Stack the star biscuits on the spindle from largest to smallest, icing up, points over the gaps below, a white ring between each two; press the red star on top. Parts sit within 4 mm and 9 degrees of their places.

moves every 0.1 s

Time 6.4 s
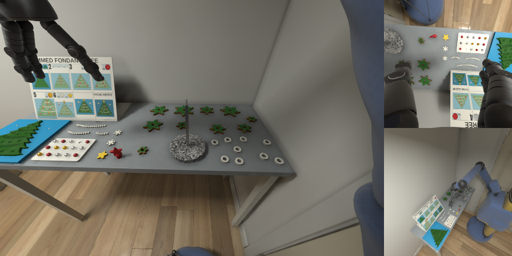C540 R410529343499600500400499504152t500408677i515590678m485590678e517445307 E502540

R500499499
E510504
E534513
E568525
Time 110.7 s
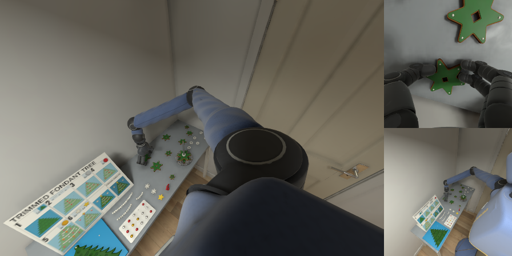C543 R410724399500600500474500403050t500463660i515536662m485535661e506592411 E445543

hold
R500502499
R500505499
R501504498
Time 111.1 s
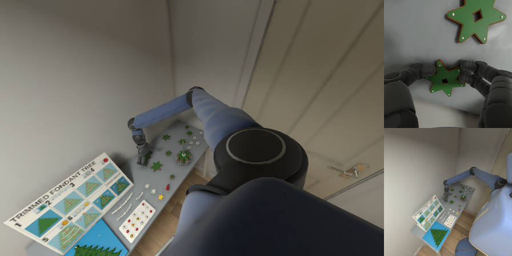C543 R410725399500600500474500403050t500463659i515535661m485535661e506592411 E445543

R501501499
Rt500500501m500501501
hold
Rt500505499i500496499m500496499
Rt500512499i500488499m500488499
hold
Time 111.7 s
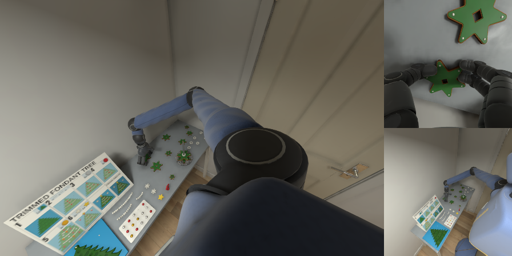C543 R410725399500600500474500403043t500466660i515532661m485532661e506593411 E445543

Rt500500499i500501500m500500499
Rt500503498i500499498m500498498
Rt500506496i500497497m500496497
Rt500506498
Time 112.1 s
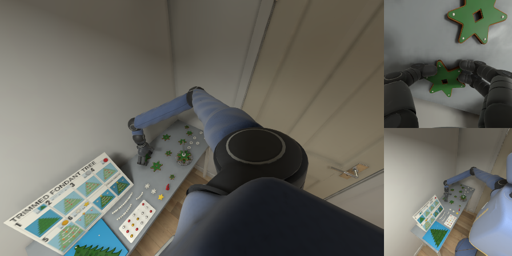C543 R410726399500600500474500403044t500466658i515532660m485533660e506593411 E445543

Rt500509497i500493498m500493498
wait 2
R500499499
R500498499
R500497499
R501496498
R501495498
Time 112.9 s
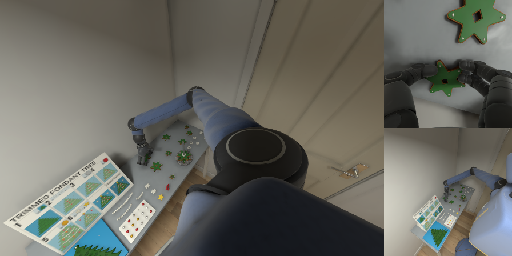C543 R410725398500600500474500403043t500467658i515532660m485533660e506592411 E445543

R500495499
R500494499
R501492499
R505489501500501500500
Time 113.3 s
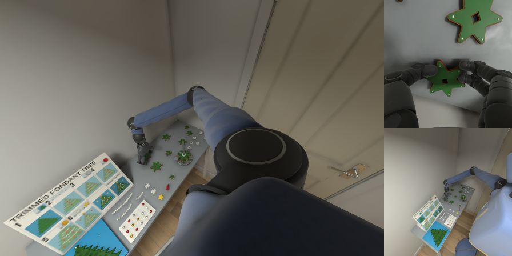C543 R410723399500600500474500403043t500467658i515532660m485533660e507591411 E445543

R511487503500502500500e510491504
R524485509500504500500
R538483515500506500500
R547484520500508501500
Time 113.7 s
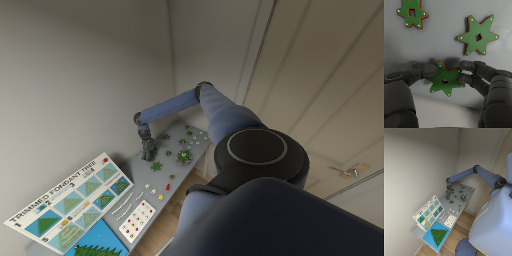C543 R422717404499600500467500405043t500467658i515532660m485533660e518587414 E445543

R550486521500508501500
R551488521500509500500
R550489521500509500500e548486500
R551491522501510500500
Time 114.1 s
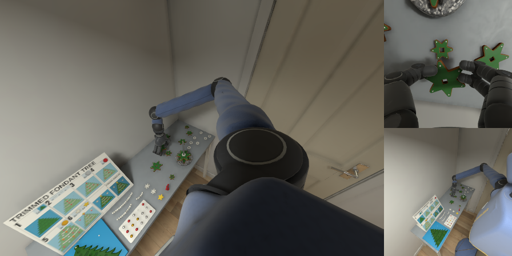C543 R441713412499600500456500410043t500467658i515532660m485533660e539581414 E445543

R552492521501510501500
R552494521500511501500
R552495521500512500500
R551498521501513500500
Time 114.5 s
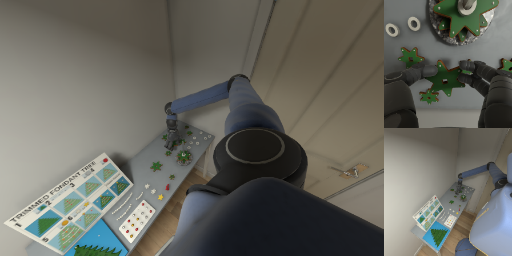C543 R465711423498600502440500420043t500467658i515532660m485533660e561576412 E445543

R551501521501514501500
R552503522501514501500
R551505521501512501500
R548505520501510501500
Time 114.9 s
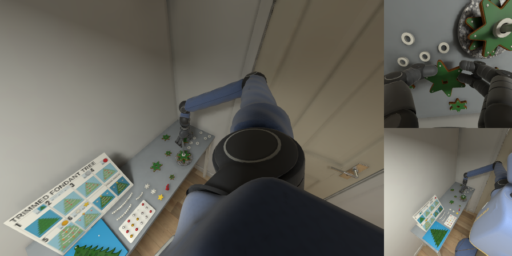C543 R487713432497600503426500433043t500467658i515532660m485533660e578572407 E445543

R546505518501508500500
R533502513501505500500
R521501507501503500500
R509499503
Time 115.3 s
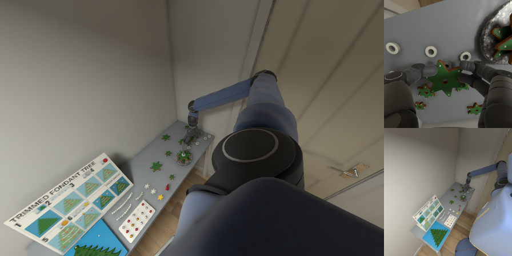C543 R500715438497600504422500438043t500467658i515532660m485533660e587568403 E445543

R503499500
hold
hold
R506500497499500500500
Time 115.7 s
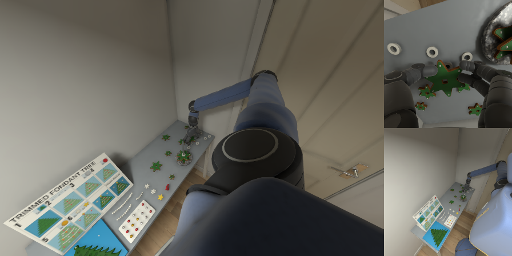C543 R500715438497600504422500438043t500467658i515532660m485533660e588568403 E445543

R514504495
R526507492498499500500
R534510489497498499500
R531511490497498499500
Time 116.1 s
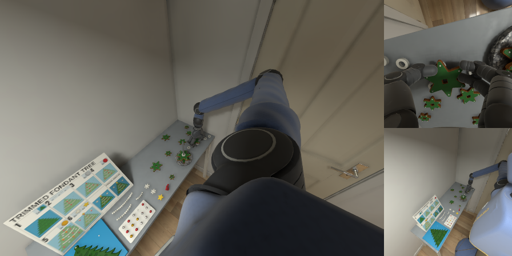C543 R512719434498600501423499437043t500467658i515532660m485533660e592566401 E445543

R523511493497499499500
R511509496
R503508498
R500504498
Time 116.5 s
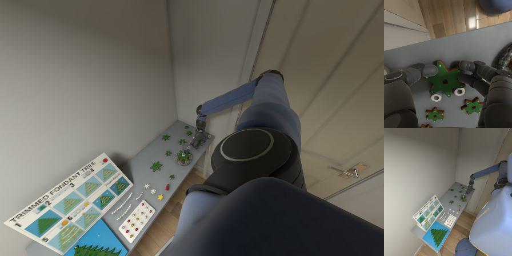C543 R516723433499600498423498436043t500467658i515532660m485533660e593567400 E445543

hold
Rt500507498i500497499m500491497
hold
hold
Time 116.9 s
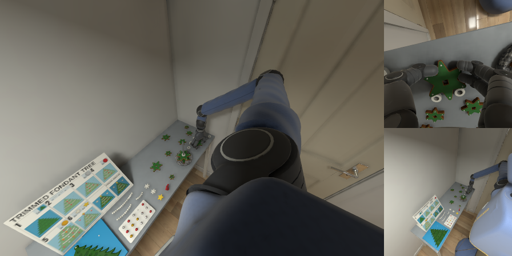C543 R516723433499600499423498436040t500468658i515527659m485534661e593567400 E445543

Ri500501501
R500497499t500503499m500495498
R500493499t500499500i500501500m500500501
R500487499t500498500i500502500m500502503
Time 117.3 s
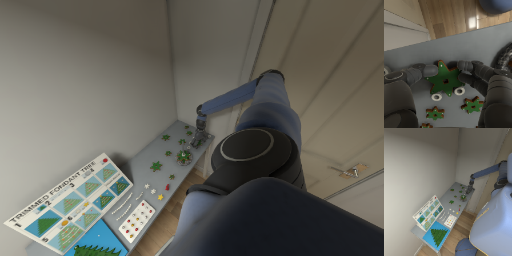C543 R516722433499600499423498436041t500468658i515528659m485534661e594567400 E445543

R500484498501500501500t500497500i500503499m500503505
R499486499503499504500t500495503i500507504m500504507
R499490502506498507500i500507504m500501502
R497493505511497513500i500506504m500499498
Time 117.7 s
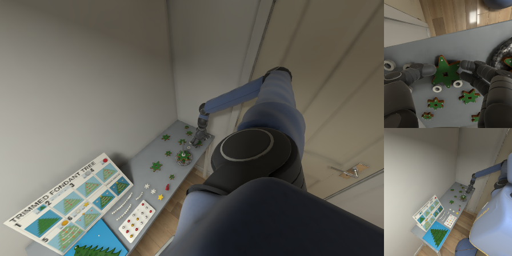C543 R515717434492600505425497434051t500463661i515534662m485538667e599563397 E445543

R495494508515497518500
R495492510516497521500
R495491510516496522500
R497493508514496519500
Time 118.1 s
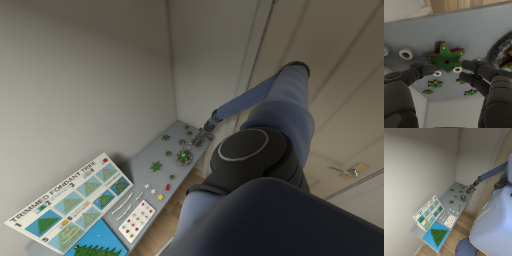C543 R512715440464590525430492429051t500463661i515536663m485536664e609555391 E445543

R499496506511498514500
R499499503506499509500
hold
hold
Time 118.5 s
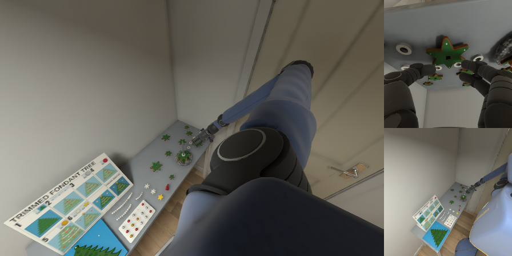C543 R511715441455584530432490427051t500463661i515536663m485536664e611554389 E445543

hold
hold
R501504499501501500500t500499501i500502503m500502502
R501509499t500495509i500507511m500507510
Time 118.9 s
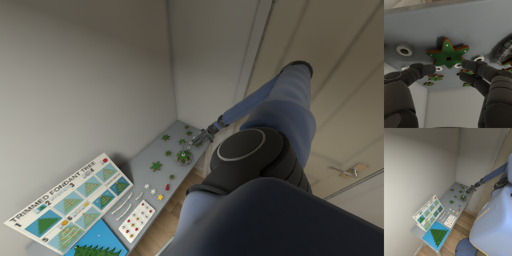C543 R512716441455584531431490428053t500462662i515538665m485538665e611554389 E445543

R500512498500501500500t500493511m500507510
R500510498
R500504499i500501502
hold
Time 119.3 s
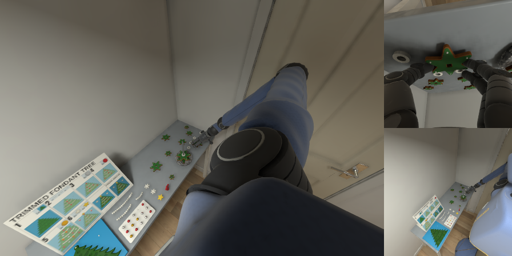C543 R512720441456584531431490428066t500456673i515544674m485544674e608557391 E445543

R500498499
hold
Rt500502497i500496494m500496494
R498502500t500506490i500495492m500495492
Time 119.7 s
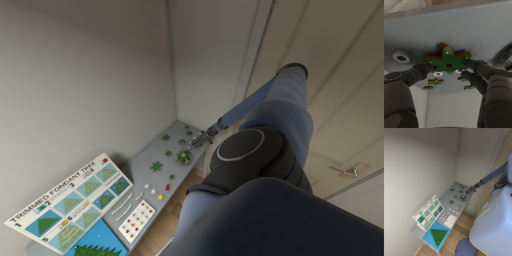C543 R512720441456584531431490428064t500456672i515543673m485543673e608557391 E445543

R497504501t500504492m500495492
R497503500t500503495i500498496m500496493
R499500499t500498504i500499500m500499498
R500498499t500501505i500497501m500499502
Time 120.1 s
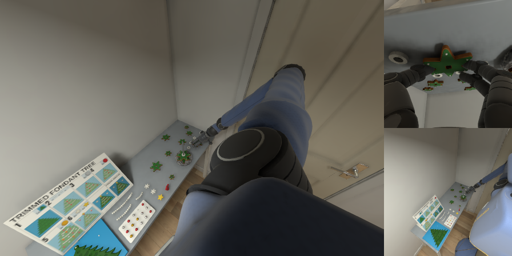C543 R511721442456584531431490428057t500459666i515540667m485537664e607558392 E445543

R501496499t500504503i500495500m500498502
R500495499t500507501i500493499m500496501
R499493499t500507499
R498487498t500508496i500492496m500496497
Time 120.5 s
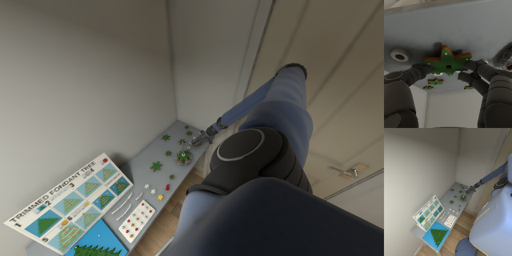C543 R511719442456584531431490428054t500461669i515539667m485534666e608557391 E445543

R497479496500499500500
R494463492500498500500i500491496m500499498
R489449488500498500500t500506497m500499499
R483439484500497500500t500506497
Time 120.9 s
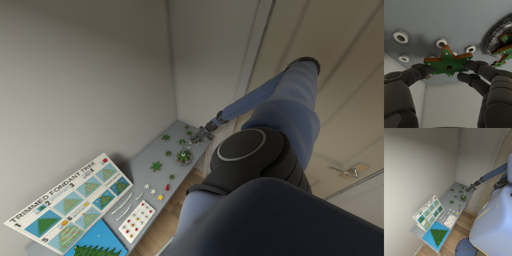C543 R507703438455584531433491427051t500462667i515540666m485532663e614550387 E445543

R478435481500496500500e520480482
R475434478500496500500e519484482
R473436475499496500500e516488484
R471442470499496500500
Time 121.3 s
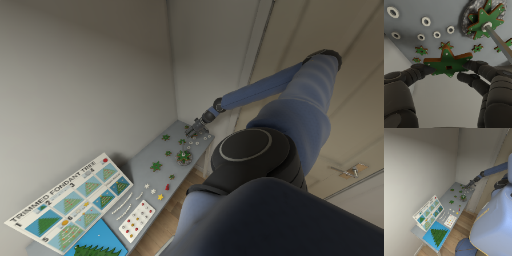C543 R498679431454584529436491424051t500462666i515539666m485531663e622542379 E445543

R467447465500496500500
R466464459500496500500
R468480458
R476492466
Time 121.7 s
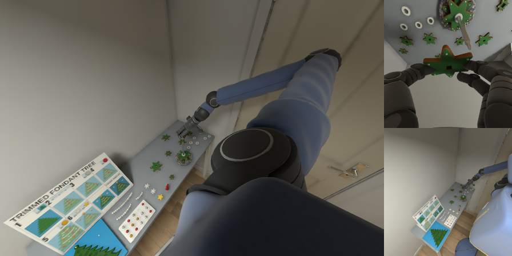C543 R482663413452584527440491421051t500462666i515539666m485531663e621542380 E445543

R485498477499499500500
R493500488
hold
hold
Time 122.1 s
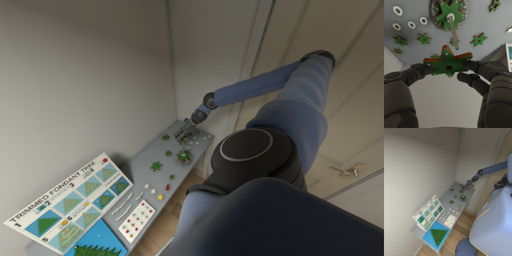C543 R480663409452584526440491420051t500462666i515539666m485531663e619543382 E445543

hold
R502501492499500500500
R503504485498500499500i500492498m500500499
R503507482497500499500
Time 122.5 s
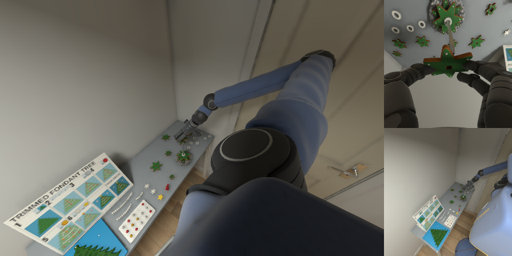C543 R481665406453585524440489421051t500462666i515539666m485531662e619543382 E445543

R503509483497500498500
R502512489
R501515496
R500517499
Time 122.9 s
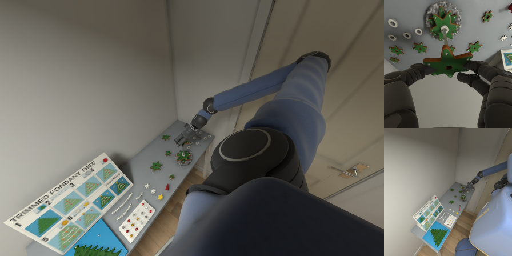C543 R481671403454586522440488421051t500462666i515539666m485531662e617545384 E445543

R500517498i500493499m500500501
R500518498
R500520499
R500529498
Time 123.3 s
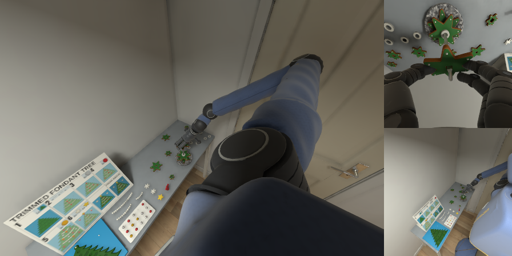C543 R481679403454586522440488421051t500462666i515540666m485531663e614547386 E445543

R500538498
R501544499
R500545498
R501538498
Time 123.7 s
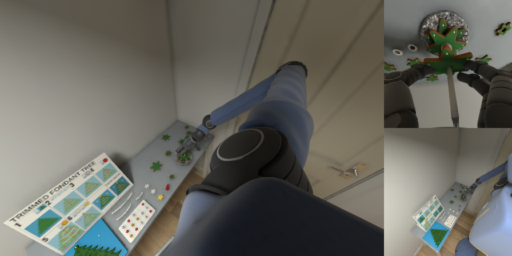C543 R481700402454586522440488421051t500462666i515540666m485531663e607555392 E445543

R501528498
R500519498
R500511499
R500505498
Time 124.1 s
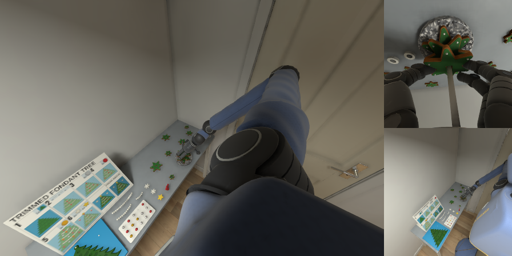C543 R481708402454586522440488421051t500462666i515540666m485531663e604560394 E445543

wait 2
Rt500505498i500494498
R500499499t500502500i500498500
Rt500499501i500501501m500501501
Rt500499503i500502504m500502504
Rt500497506i500503506m500504507
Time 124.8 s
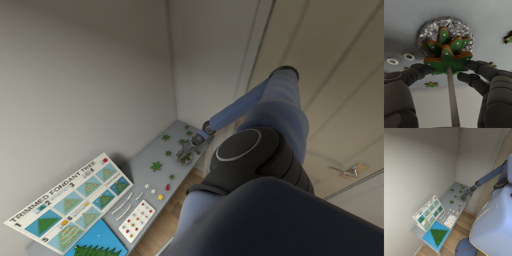C543 R481708402454586522440489421054t500460667i515541667m485532664e603561394 E445543

Rt500497506i500503506
hold
Rt500499501
Rt500500499i500500501
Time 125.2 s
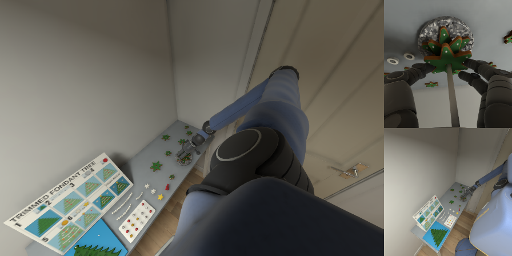C543 R481708402454586522440489421060t500458673i515545673m485535670e603561395 E445543

R500498499t500500498
R500495499t500501497
R500490499t500501498
R500486498t500501499i500499499
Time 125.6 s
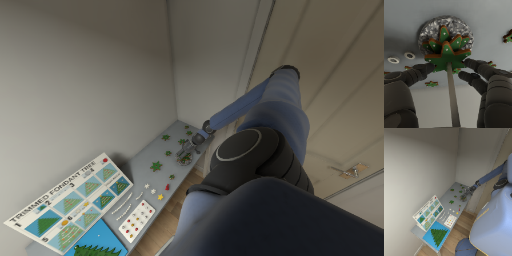C543 R482706402454586522440489421059t500459670i515545674m485535670e604560394 E445543

R500485498t500499502i500498498m500502502
R501486497t500498501m500504502
R505488494500496500500i500499499m500505502
R511490490500491499500t500499499m500504500
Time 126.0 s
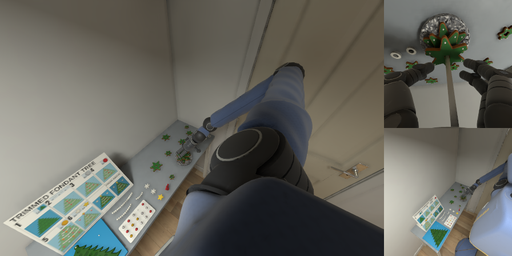C543 R482702402454586522441489420060t500458671i515543672m485538672e607556392 E445543

R524492481499484497500t500499499m500503500
R537493474499477495500m500502500e524480482
R547495478500470494500e524477480
R551497489501465493500e519477483
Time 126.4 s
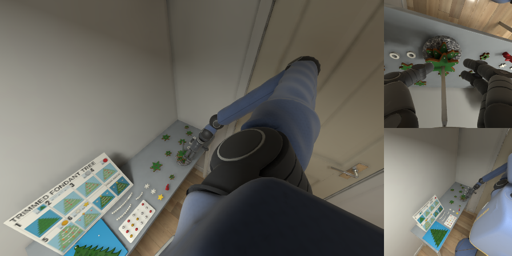C543 R493699394455589510462491408063t500457670i515543672m485541672e615548386 E445543

R546502507501465492500i500499500e510487491
R533504525501465492500
R516506540503465493500
R500508548504465493500
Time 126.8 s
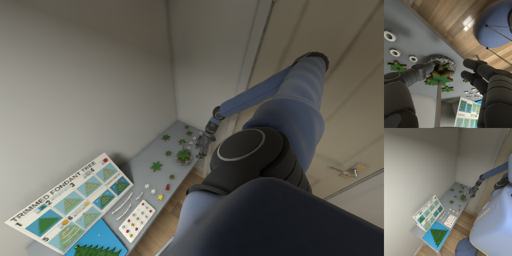C543 R510701399465593490513494401063t500457670i515542672m485542672e615546386 E445543

R484509551505466493500
R472510551506466494500
R464511544506469495500
R461511535506473496500
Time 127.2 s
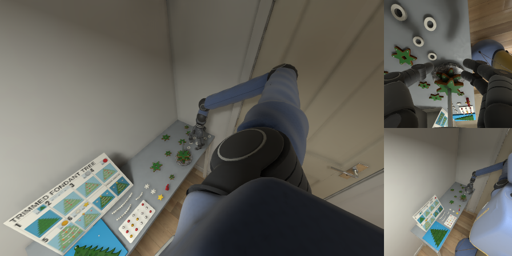C543 R502706422481597482563498422063t500457670i515542672m485542672e599561397 E445543

R469509522505480497500
R481507510504487498500
R492503503503494499500
hold
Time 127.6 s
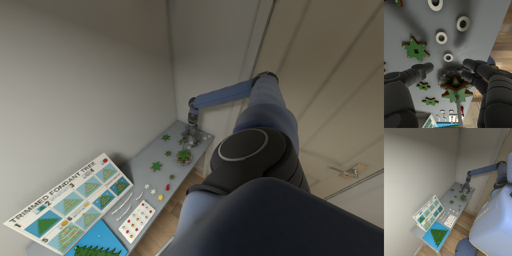C543 R493710428487598483578499437063t500456670i515542672m485542672e589570402 E445543

hold
R500499499
R499500499t500502498i500496494m500496494
R499504498500497500500t500509492i500488488m500489488
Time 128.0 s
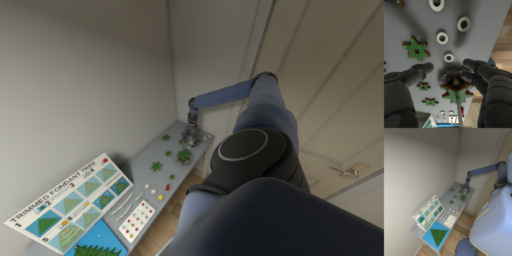C543 R493710429487598484578500437062t500457670i515541671m485541671e588570402 E445543

R499508498500495500500t500512489i500489489m500489489
R499512498500492500500i500491494m500491494
R499514497500490500500i500499498m500499498
R499514497500489500500t500502499i500497500m500497500
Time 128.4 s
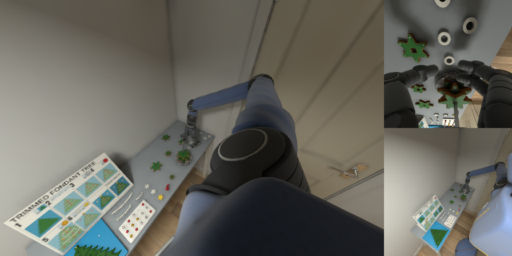C543 R493714428489598482583499444038t500469659i515530661m485529660e585573403 E445543

R499514498500489500500i500499500m500499500
R499514497500491500500t500494504i500496499m500496499
R500514498501493500500t500502500i500499500m500499500
R500513498
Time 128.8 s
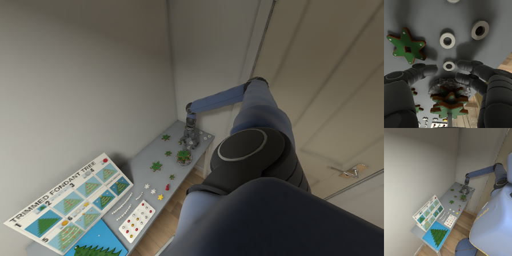C543 R493722428492598481591499458038t500467661i515527660m485527660e581577404 E445543

R500511498
R500505499
hold
hold
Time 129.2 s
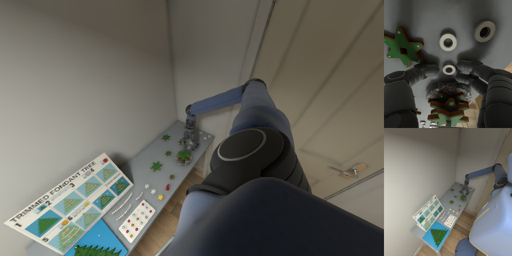C543 R492725428492598481591499459034t500471659i515527659m485527660e580579405 E445543

Rt500508499i500493501m500492500
Rt500511500i500489501m500488500
Rt500510500i500489501m500488500
Rt500507500i500497502m500495500
